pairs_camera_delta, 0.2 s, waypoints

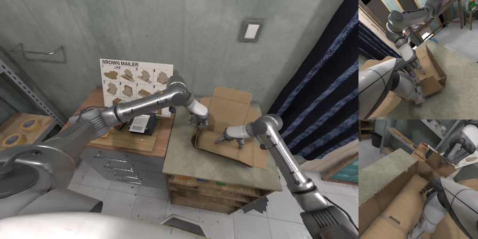R 251 133 746, 0 63 77, -95 -24 19, 74, tips 9 -11 132, 17 112 134, 7 47 80, -11 43 72. L 87 32 707, -2 63 78, -98 -18 13, 0, tips 18 -41 122, 20 -60 124, 7 -49 68, -11 -46 60. Base. Head 15 50. Camera 1540, 0 -64 -77

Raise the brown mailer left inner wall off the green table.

R: position x=+2 y=+11 z=+9 rotation rx=-1.0 ry=+0.5 rz=-0.6 grip=-15 thumb thumb_x=+1 thumb_y=+5 thumb_z=+1 index index_x=+2 index_y=-14 index_z=+4 middle middle_x=+0 middle_y=+0 middle_z=+0 ring ring_x=+0 ring_y=+0 ring_z=+0 | L: position x=-16 y=-6 z=+5 rotation rx=-1.1 ry=+2.0 rz=-2.3 grip=+3 thumb thumb_x=-1 thumb_y=+6 thumb_z=+0 index index_x=+0 index_y=-6 index_z=+0 middle middle_x=+0 middle_y=+1 middle_z=+2 ring ring_x=+0 ring_y=+1 ring_z=+2 | base forward=+0 left=+0 turn_left=+0.0
